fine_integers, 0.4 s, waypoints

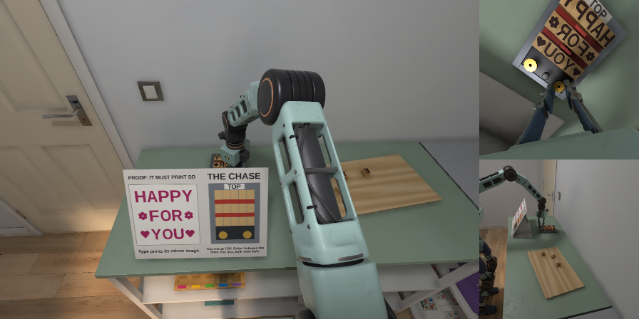R 608 129 853, -1 0 -100, 78 -63 -1, 24. Base. Camera 1 132 1566, 71 -2 -71, -3 -100 0
60775,12939,85274,-28287,-13547,141,2434,0,0,0

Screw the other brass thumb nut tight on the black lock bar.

60716,13006,85268,-31412,-920,167,1954,-1,5,0
